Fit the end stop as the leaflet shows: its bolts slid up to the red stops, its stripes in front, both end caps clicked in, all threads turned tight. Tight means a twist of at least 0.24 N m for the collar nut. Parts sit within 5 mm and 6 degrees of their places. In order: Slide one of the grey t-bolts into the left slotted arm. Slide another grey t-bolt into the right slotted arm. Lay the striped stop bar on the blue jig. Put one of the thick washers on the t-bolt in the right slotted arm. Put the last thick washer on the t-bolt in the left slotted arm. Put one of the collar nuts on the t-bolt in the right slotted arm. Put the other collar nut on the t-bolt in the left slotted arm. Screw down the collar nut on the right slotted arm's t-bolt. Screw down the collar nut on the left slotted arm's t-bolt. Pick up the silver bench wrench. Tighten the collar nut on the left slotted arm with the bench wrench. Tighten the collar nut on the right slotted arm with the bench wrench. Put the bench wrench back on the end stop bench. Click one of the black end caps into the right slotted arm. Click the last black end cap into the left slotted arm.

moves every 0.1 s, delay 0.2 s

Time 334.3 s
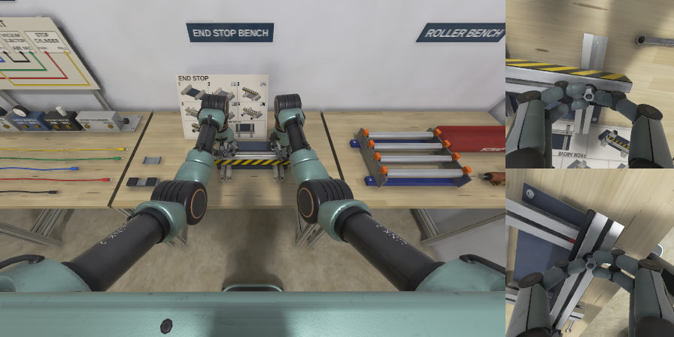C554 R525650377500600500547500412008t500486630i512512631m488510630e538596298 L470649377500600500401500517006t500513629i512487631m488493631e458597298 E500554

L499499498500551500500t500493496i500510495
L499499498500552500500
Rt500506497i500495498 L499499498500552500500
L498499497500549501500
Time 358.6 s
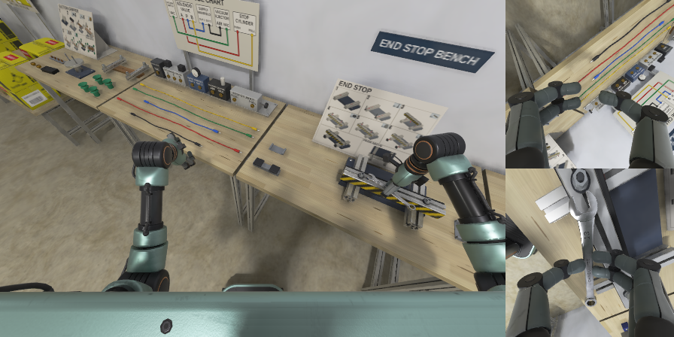C554 R617642333508600506575491565007t500486630i512511631m488510631e618599252 L436631368498572570450439561023t500520630i512481631m488481630e436626256 E500554

R507498503495454500500
R507499503496452500500
R507499503496452501500
R507498503497452501500
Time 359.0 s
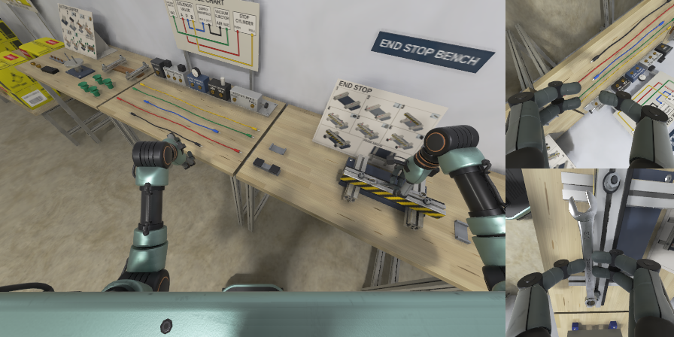C554 R621640334504600503523496597007t500486630i512510631m488510631e619597254 L436631368498572570450439561023t500521630i512481631m488481630e436626256 E500554

R507498503497452501500
R507498503498452501500
R507499503498452502500
R507499502499452502500
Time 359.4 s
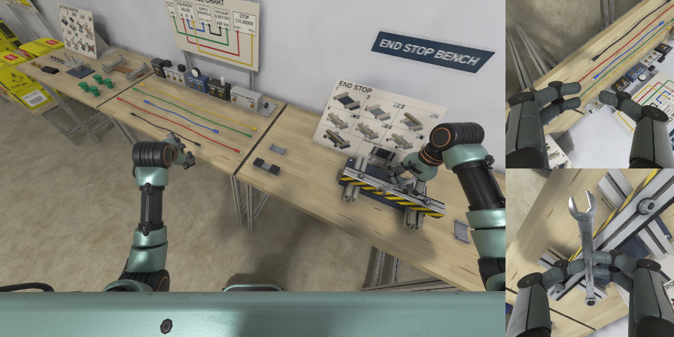C554 R624640336501600500448500586007t500486630i512510631m488510631e618597257 L436631367498572570450439561023t500520630i512481631m488481630e436626256 E500554

R507499502499452502500
R508498503499451502500
R507498503499451503500
R507498503500451503500
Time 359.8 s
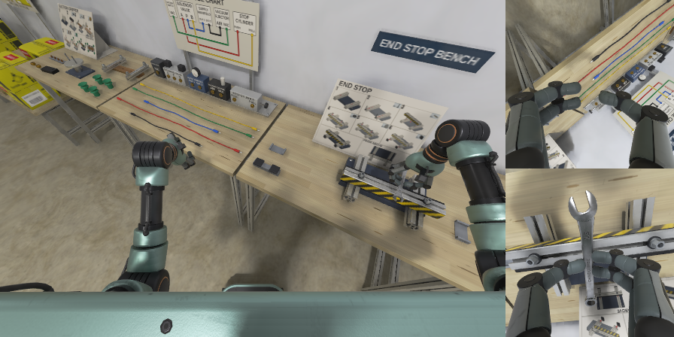C554 R628640338497600498406498533007t500486630i512510631m488510631e617597261 L436631368498572570450439561023t500520630i512481631m488481630e436626256 E500554

R507499503501451503500
R507499503501453503500
R507498503501455503500
R506500502501460503500
